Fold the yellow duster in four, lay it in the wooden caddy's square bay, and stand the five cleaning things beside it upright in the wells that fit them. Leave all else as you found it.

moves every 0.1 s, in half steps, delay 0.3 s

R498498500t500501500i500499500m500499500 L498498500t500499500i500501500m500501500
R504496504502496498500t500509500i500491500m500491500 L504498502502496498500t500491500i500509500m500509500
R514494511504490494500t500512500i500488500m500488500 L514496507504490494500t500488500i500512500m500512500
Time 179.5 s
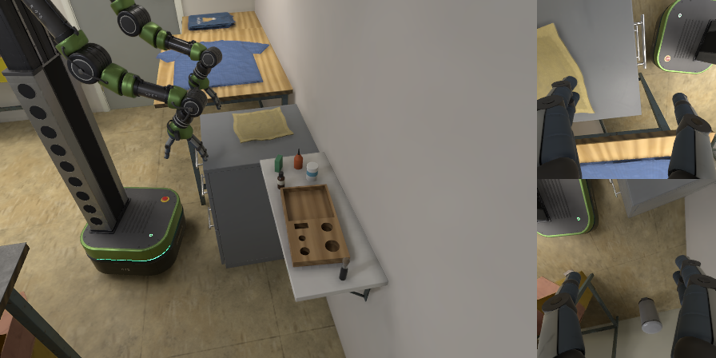C542 R421697507500600500600500494126t500425646i512574647m488574647e358610516 L423697601500600500400500506126t500575645i512426647m488426647e363610621

R533490521508478488500t500511500i500489500m500489500 L532492511510480488500t500489500i500511500m500511500
R551486534515464481500t500510499i500490499m500490499 L549486518517468481500t500489500i500511500m500511500
R566480545519452477500t500511500i500489500m500489500 L565480525521456475500t500489500i500511500m500511500
R574474551521444473500t500511500i500489500m500489500 L573474529523448473500t500489500i500511500m500511500
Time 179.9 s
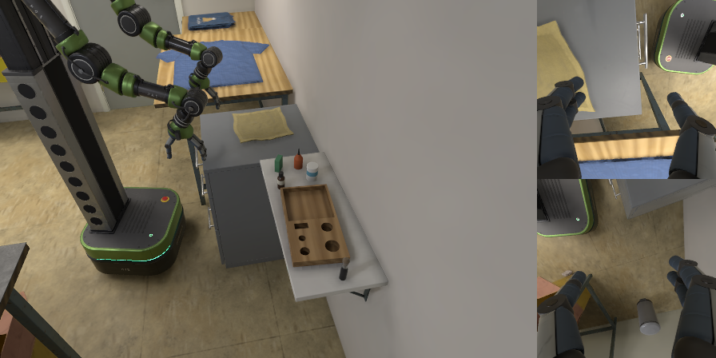C542 R422697508501600501600499497111t500435646i512563647m488563647e358610516 L424697601501600501400501503112t500565646i512436647m488436647e363610621

R574470555521438473500t500512500i500488500m500488500 L575470531523442471500t500489500i500511500m500511500
R572466557519436473500t500511500i500489500m500489500 L575466531521440471500t500489500i500511500m500511500
R568464559517434475500t500511500i500489500m500489500 L571464531521438471500t500489500i500511500m500511500
R562462561517434475500t500511500i500488500m500488500 L567460529517438473500t500489500i500511500m500511500
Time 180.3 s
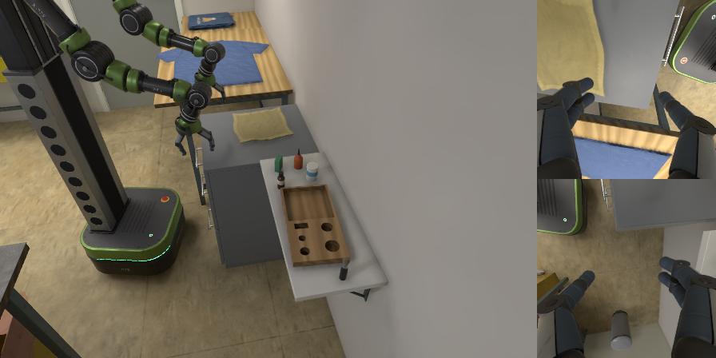C542 R433694515512598513596485522086t500448646i512551647m488551647e361609518 L435694605512598514403515481086t500552646i512449647m488449647e365609621

R556462560515432477500t500512500i500488500m500488500 L561460529515436473500t500489500i500512500m500512500
R554460560513432477500t500512500i500488500m500488500 L557460526513436475500t500488500i500512500m500512500
R550458558509432478500t500502500i500499500m500499500 L553458524511434474500i500508500m500508500
R544458556507432478500t500509498i500492499m500492499 L551458522509434476500t500491498i500507499m500507499
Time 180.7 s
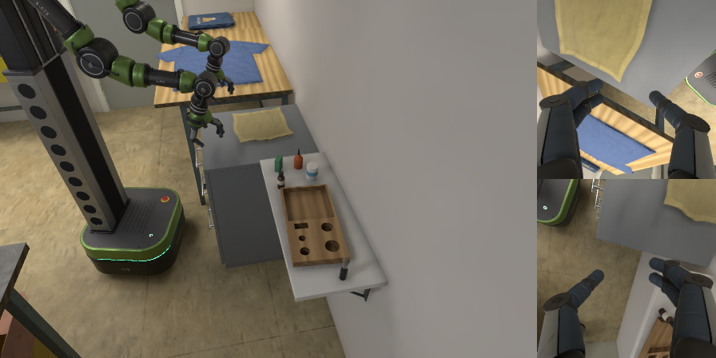C542 R444689525518594528580469552059t500461646i512537647m488537647e364607520 L447689611519593531418532452060t500539646i512462647m488462647e369607621

R540458554505430480500t500505500i500495500m500495500 L547458520505434476500t500496500i500504500m500504500
R538458552505430480500t500509498i500493499m500493499 L545458518503434476500t500491497i500507498m500507498
R534458549503430480500t500518494i500485496m500485496 L539458516501434478500t500482494i500514496m500514496
R532458547501430482500t500505499i500495499m500495499 L538458512499434478500t500496499i500504499m500504499
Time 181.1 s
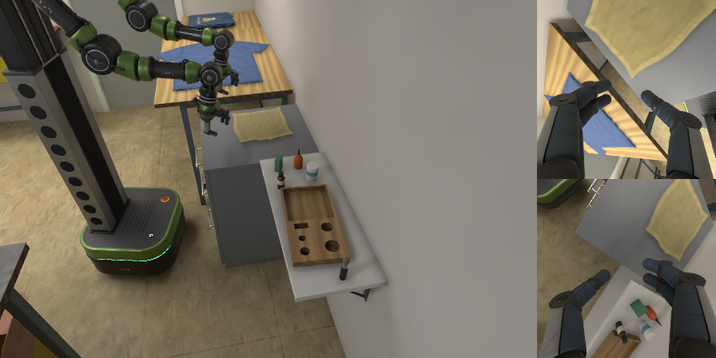C542 R452682535515590540551458575041t500471645i512529647m488529647e367605522 L456682615517588543445545430038t500528645i512472647m488472647e372605621

R530458545497430482500t500495502i500503501m500503501 L538458508495434480500t500506503i500497502m500497502
R528458543495430482500i500507502m500507502 L536458503493432480500t500511504
R526460541493430482500 L536460501491432480500
R526458539491432482500 L536460497489434480500i500498500m500498500
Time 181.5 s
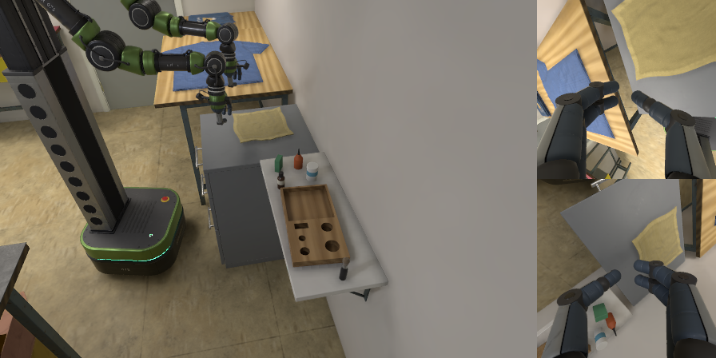C542 R457677542509589546519454587017t500484642i512518644m488518644e370604525 L462677617512586549475550417016t500515642i512482644m488482644e376604621

R527460533487432483500 L536460495487434481500
R527460531485432483500 L536460492483434481500
R529458529483432483500 L539458488481434481500
R529458527483432483500 L539458484477436481500
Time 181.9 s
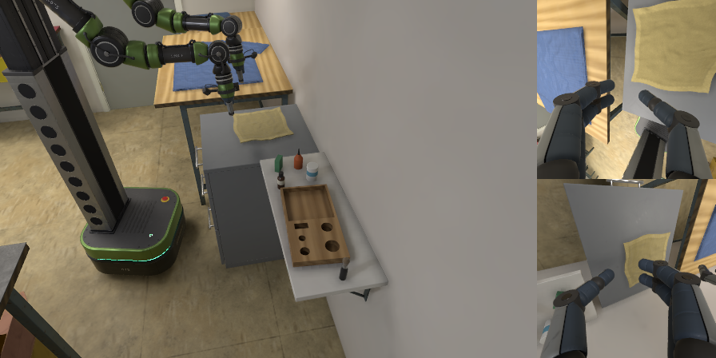C542 R462670549499590543475458587033t500474645i512525646m488525646e373602528 L469670617502588547518546413033t500526646i512475647m488475647e379601622

R529456527481432483500 L541456482475438483500
R531454523479434481500 L543454478473438483500
R535452523475434481500 L545452476471438483500
R535452521473436481500 L547452474469440483500
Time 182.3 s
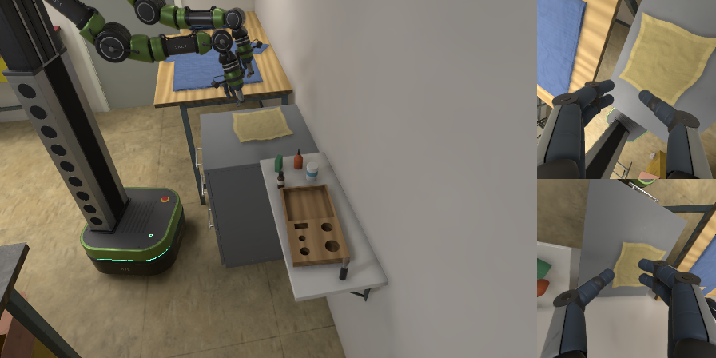C542 R467664554492594533441469574033t500474645i512525646m488525646e375599532 L475664615496593537552534422034t500526646i512475647m488475647e382599622

R537450522473438483500 L547450472467442485500
R537450518471442483500 L549448472467446485500
R533454515475450483500 L543454476469454487500
R526464511479462487500 L533464481474464489500
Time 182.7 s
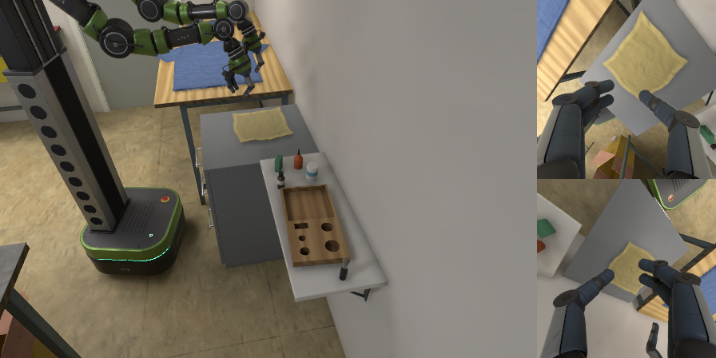C542 R473656557493598517415485551033t500474645i512525646m488525646e377597535 L482657611495598520578516440034t500526646i512475647m488475647e385597623

R516476507486476491500 L521474487484478493500
R508486504 L508484492492488496500
R500494502498494498500 L502492496
hold
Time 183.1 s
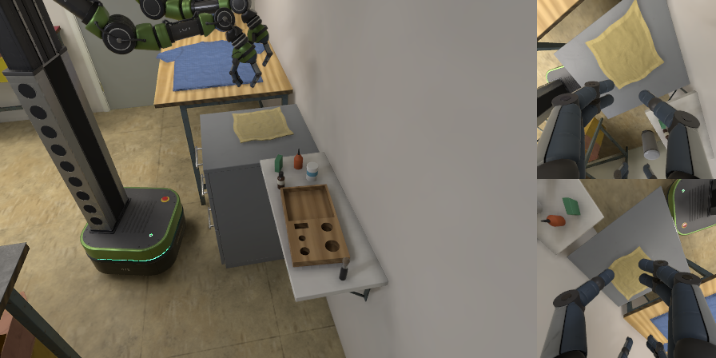C542 R478650559498600502404498528033t500474645i512525646m488525646e379595538 L490650607499600502592502460034t500526646i512475647m488475647e388595623

R496498498
hold
hold
hold
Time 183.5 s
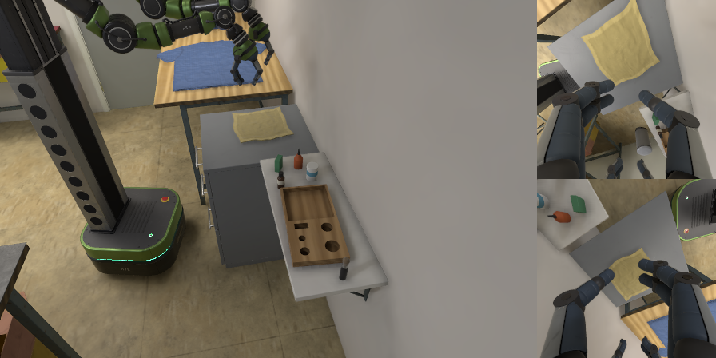C542 R479649560500600500403500524033t500474645i512525646m488525646e379595539 L491649607500600500593500463034t500526646i512475647m488475647e388595624

R496498498 L494498498
R494496498
hold
hold
hold
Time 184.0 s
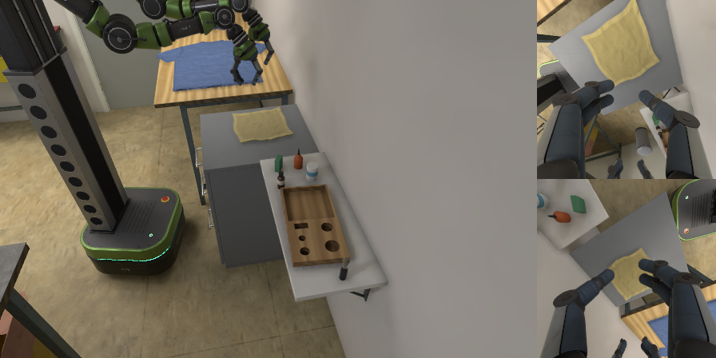C542 R479649560500600500403500524033t500474645i512525646m488525646e379595539 L490649606500600500593500463034t500526646i512475647m488475647e388595624

L496498500
R498502500 L496500500
R498508500e506506500 L496508500e506506500
R498520500e506518500 L498518500e506516500
R498532500e504532500 L498532500e506530500
R498544500e504542500 L498544500e506540500
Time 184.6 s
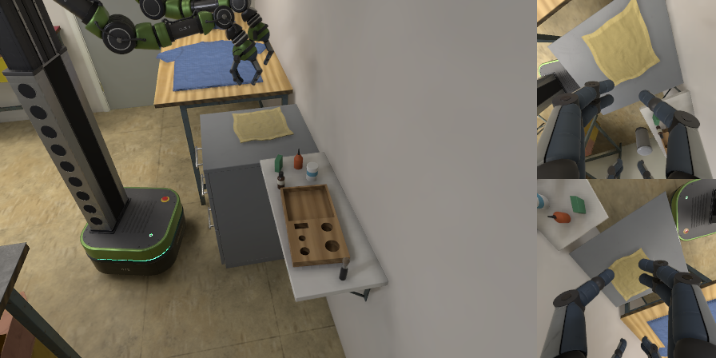C542 R479649560499600500403500524033t500474645i512525646m488525646e378595539 L490649606500600500593500463034t500526646i512475647m488475647e387595623

R498556498e504548500 L498556500e506548500
R498566498e504552500 L498566500e506552500
R496564498e504554500 L496564500e506552500
R496560500e504552500 L496558500e506552500
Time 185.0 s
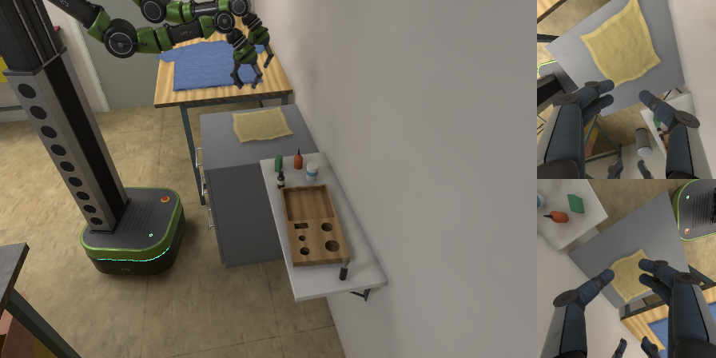C542 R479653560500600500403500524033t500474645i512525646m488525646e379600539 L490653606500600500593500463034t500526646i512475647m488475647e387599623

R496556500e504552500 L496554498e506550500
R498554500e504552500 L496554498e506550500
R498552500e504552500 L498552498e506550500
R498554498e506552500 L498554500e506552500
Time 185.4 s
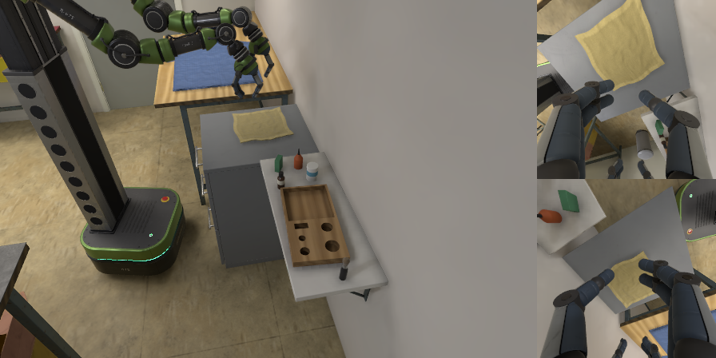C542 R479664560499600500403500524033t500474645i512525646m488525646e378609539 L490664607500600500593500463034t500526646i512475647m488475647e387608624

R498556498e504554500 L498556500e506552500
R498554498e504554500 L498554500e506552500
R498556500e504554500 L496556500e506552500
R496556500e504554500 L496554500e506552500
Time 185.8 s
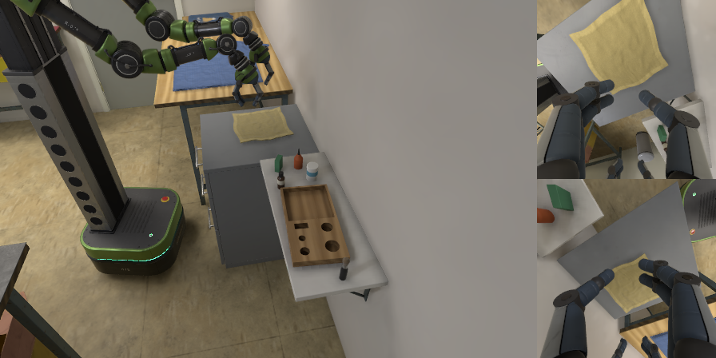C542 R479673560500600500403500524033t500474645i512525646m488525646e379618539 L490673606500600500593500463034t500526646i512475647m488475647e387617623

R496554500e504552500 L496554500e506552500
R496554500e504552500 L498554500e506550500
R498552500e504552500 L498552500e506550500
R498552500e504552500 L498552498e506550500
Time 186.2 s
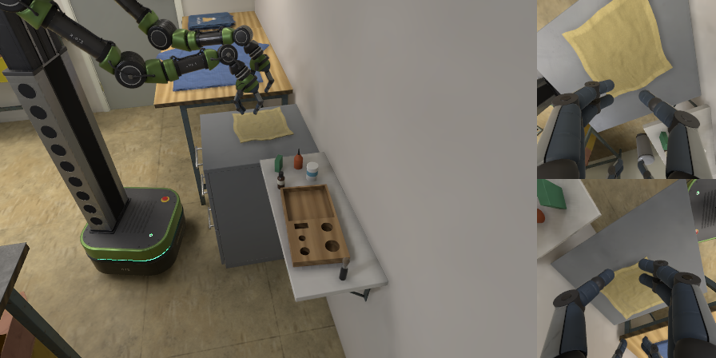C542 R479682560500600500403500524033t500474645i512525646m488525646e379627539 L490682606500600500593500463034t500526646i512475647m488475647e387627624

R498554500e504552500 L498554498e506552500
R498554498e504552500 L498554498e506552500
R498554498e504552500 L498554500e506552500
R498554498e504552500 L498554500e504552500
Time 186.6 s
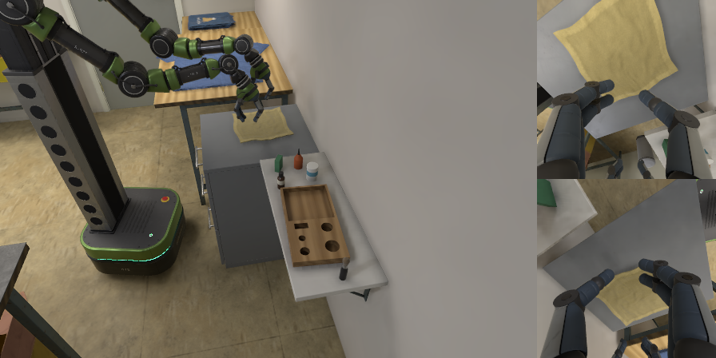C542 R479691560500600500403500524033t500474645i512525646m488525646e379636539 L490691607500600500593500463034t500526646i512475647m488475647e387635624

R498552500e504552500 L496552500e504552500
R498546500e504552500 L496546500e504552500
R498536500e504548500 L496536500e504548500
R498524500e504534500 L498524500e506532500
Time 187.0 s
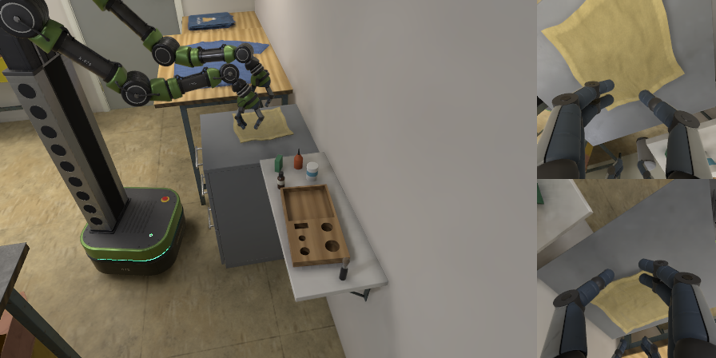C542 R479700559500600500403500524033t500474645i512525646m488525646e379645539 L490700606500600500593500463034t500526646i512475647m488475647e388644623

hold
hold
hold
hold
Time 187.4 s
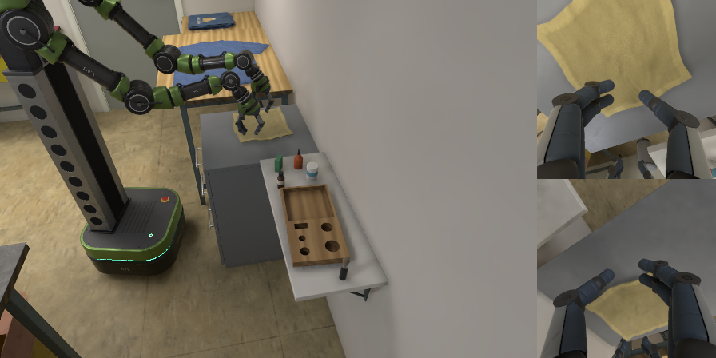C542 R479707560500600500403500524033t500474645i512525646m488525646e379653539 L490707606500600500593500463034t500526646i512475647m488475647e387653624

B501498502
B503491511
B508478526
B514465543
B519454556
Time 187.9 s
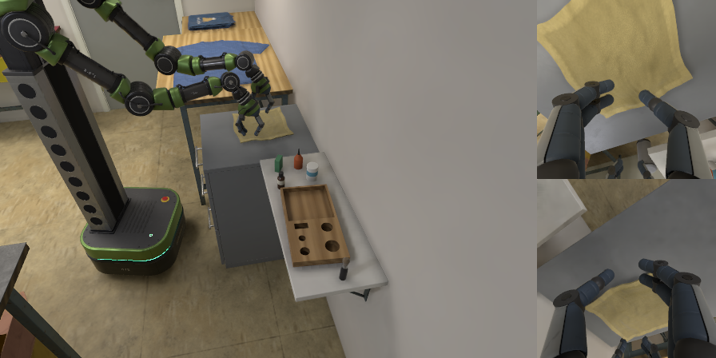C542 R479707560500600500403500524033t500474645i512525646m488525646e379654539 L490707607500600500593500463034t500526646i512475647m488475647e388653623

B523446566
B526441572
B527440575
B526441574
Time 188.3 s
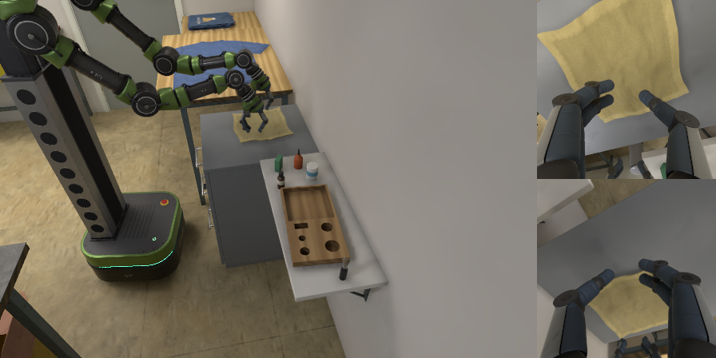C542 R484707566500600500401500513033t500474645i512525646m488525646e387654534 L490707614500600500596500473034t500526646i512475647m488475647e387653620

B524445569
B520452560
B516462547
B511474533
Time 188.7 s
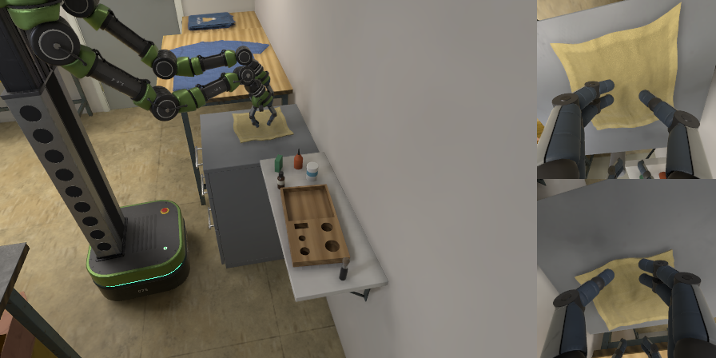C542 R493707579500600500400500492033t500474645i512525646m488525646e404654529 L489707627500600500600500494034t500526646i512475647m488475647e386653612

B505487517
hold
hold
hold
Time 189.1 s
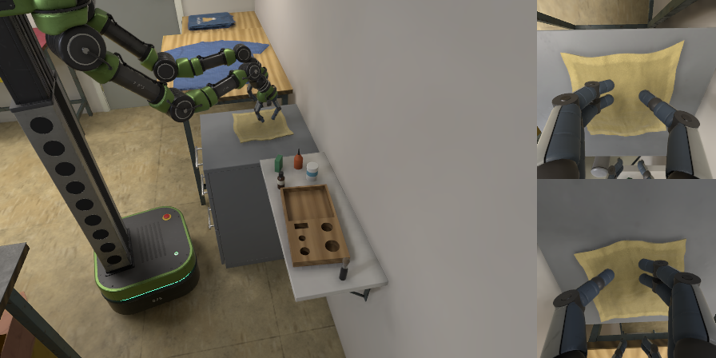C542 R497707589499600500402499478033t500474645i512525646m488525646e416654527 L487707636499600500600500508034t500526646i512475647m488475647e387654606

hold
hold
hold
hold
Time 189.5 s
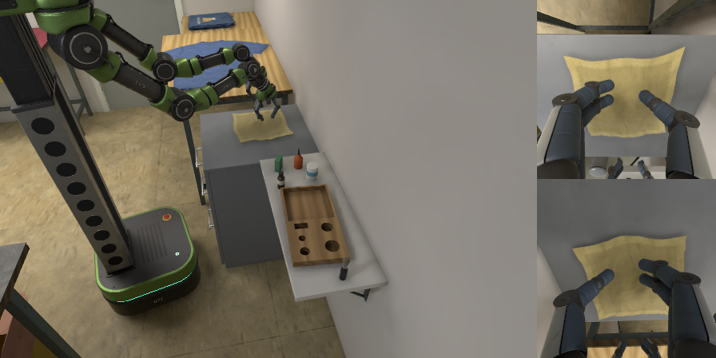C542 R496707591500600500403500477033t500474645i512525646m488525646e417654527 L485707638500600500600500509034t500526646i512475647m488475647e386654606

hold
R496510500 L496510498500498500500
R496526500 L496524498500496500500
R496552500 L494552496500494500500
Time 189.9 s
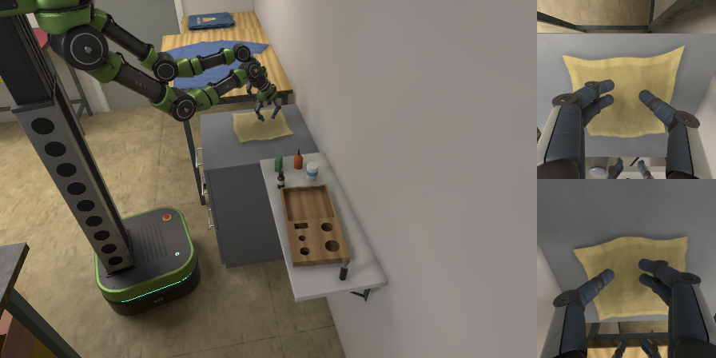C542 R497707590500600500403500477033t500474645i512525646m488525646e417654527 L486707637500600500600500509034t500526646i512475647m488475647e387653606

R496574500500498498500 L494572496500492498500
R494588500 L494588496
R494592500 L494592498
R496580498 L496578498
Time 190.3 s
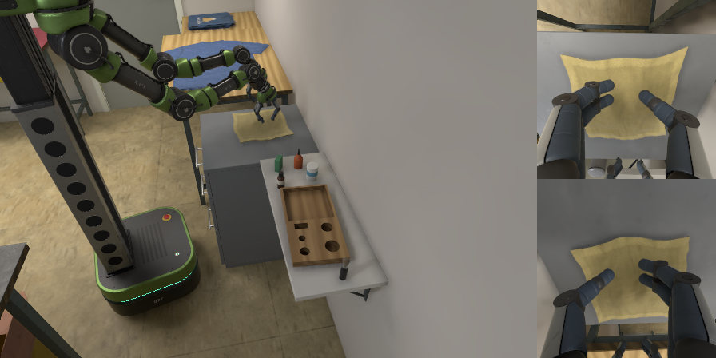C542 R497711591500600500403500477033t500474645i512525646m488525646e417654527 L486711637500600500599500511034t500526646i512475647m488475647e386654606

R498562498502500500500 L496562498
R498544498 L498544498
R498530498 L496532498
R498518498
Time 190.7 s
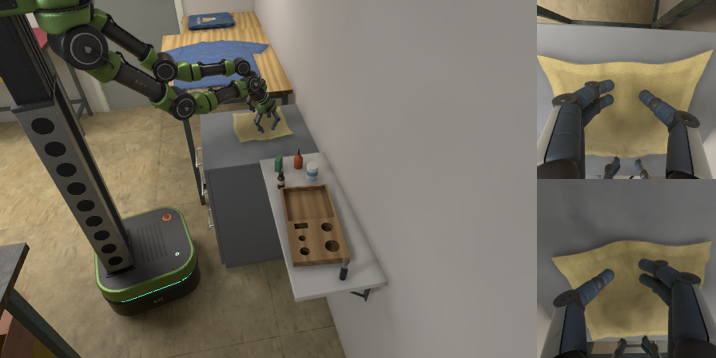C542 R496725591500600499403500476033t500474645i512525646m488525646e417653528 L485725637500600500599500513034t500526646i512475647m488475647e387653606

hold
hold
L498506498
hold
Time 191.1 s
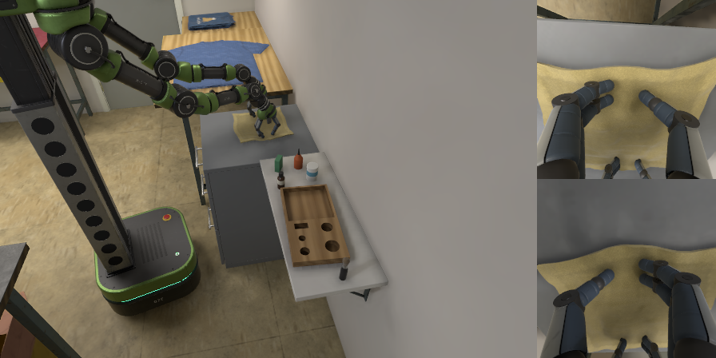C542 R496731591500600500403500476034t500474645i512525646m488525646e419651529 L485731637500600500599500513034t500526645i512475646m488475646e388652607

hold
Rt500504500i500496500m500496500 Lt500495500i500504500m500504500
hold
Rt500505500i500496500 Lt500495500
Rt500504500i500496500m500496500 Lt500495500i500504500m500504500
Rt500504500i500496500 Lt500495500m500504501
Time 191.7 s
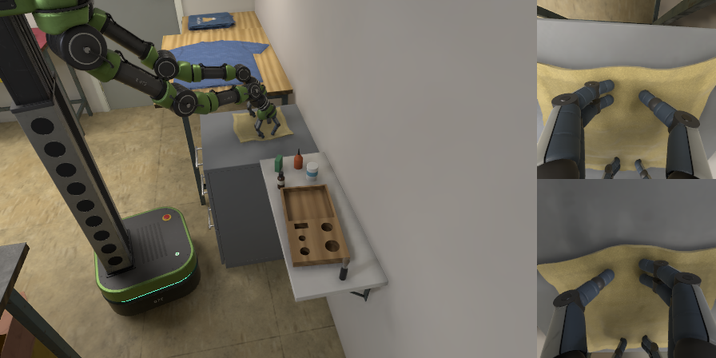C542 R496731591500600500403500476033t500475645i512525646m488525646e419651529 L485731637501600500599499513032t500525645i512475646m488475646e389651607

Rt500504501i500496501m500497501 Lt500495500i500503501
Rt500504501i500496501m500497501 Lt500495500i500503501m500504500
Rt500505500i500496500m500496500 Lt500495500i500504501m500505500
Rt500506500i500495500m500495500 Lt500495500i500505500m500505500
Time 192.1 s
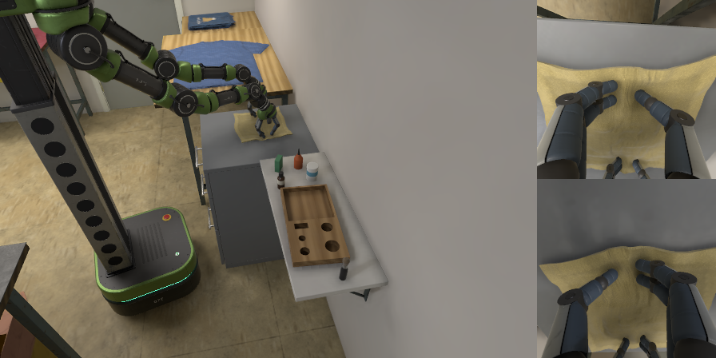C542 R496731591500600501403500476023t500480645i512520646m488520646e419651529 L485731637501600500599499513022t500519645i512480646m488480646e389651607

Rt500506500i500495500m500495500 Lt500495500i500505500m500505500
R496506496t500505500i500495500 Lt500495500i500505500m500505500
Rt500506500i500495500m500496500 Lt500495500i500504500m500505500
Rt500506500i500495500m500496500 L496506500t500499500i500505500m500505500
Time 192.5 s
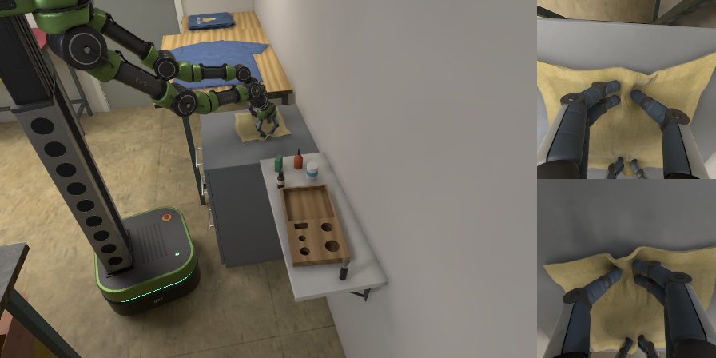C542 R496731591500600501403501476014t500485646i512516647m488516646e419651529 L485731637501600500599499513012t500514645i512484646m488484646e389651607

Rt500506499i500495500m500495500 Li500505500m500505500
Rt500502499i500494500m500495500 Li500506500m500506500
Ri500493499m500494500 Li500506499m500506499
Ri500498499m500494500 Li500502499m500506499
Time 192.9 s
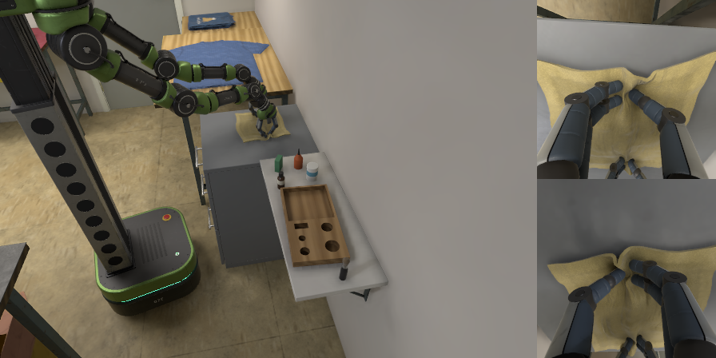C542 R496731591500600501403501476005t500490646i512512647m488513647e419651529 L485731637501600500599499513007t500512646i512487647m488488647e389651607

Rm500493499 Lm500507499
Rt500507497i500494498m500495498
Rt500518491i500485494m500488494 Lt500493497i500505498m500505498
Rt500526485i500478490m500480490 Lt500482492i500514495m500512494
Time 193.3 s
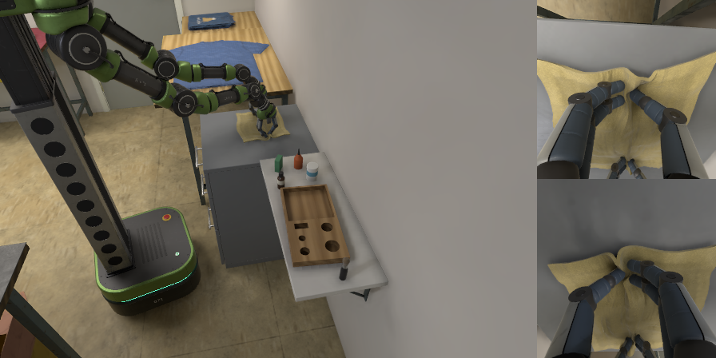C542 R496730591500600501403500476003t500489646i512509648m488510647e419651529 L485731637501600500599499513005t500513646i512489647m488491647e389651607

Rt500529482i500476487m500478488 Lt500473485i500521490m500519489
Ri500477488m500479489 Lt500473484i500522489m500521488
Rt500526484
Lt500475485
